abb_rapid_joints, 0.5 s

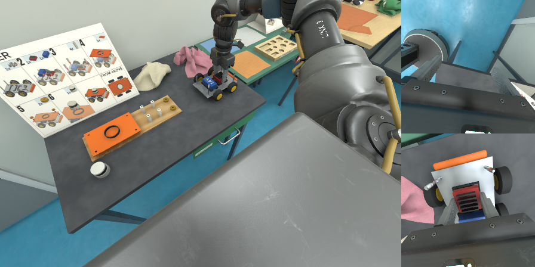R joints 107 46 -128 72 -69 19 25, 573 -493 837, 0 0 -100, -100 -3 0, 49. L joints 135 52 -132 116 -75 21 -118, 450 400 962, 0 0 -100, 100 9 0, 110. Torso joints 642. Base. Head -36 58. Camera 107 -41 1324, 43 -31 -84, -58 -81 0
T_ROB_R: MoveAbsJ [106.6,46.0,-128.1,72.5,-68.5,18.7,24.7], vmax, fine, tool0;
T_ROB_R: g_MoveTo 48.8;
T_ROB_L: MoveAbsJ [134.8,52.1,-132.3,116.2,-74.5,21.2,-118.0], vmax, fine, tool0;
T_ROB_L: g_MoveTo 110.0;
Set_torso [642.4];
Set_base [0.0,0.0,0.0];
Set_head [-35.8,57.6];

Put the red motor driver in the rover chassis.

T_ROB_R: MoveAbsJ [105.2,45.9,-127.9,72.1,-67.5,18.2,24.7], vmax, fine, tool0;
T_ROB_R: g_MoveTo 38.9;
T_ROB_L: MoveAbsJ [134.7,51.9,-132.3,116.0,-74.5,21.3,-118.0], vmax, fine, tool0;
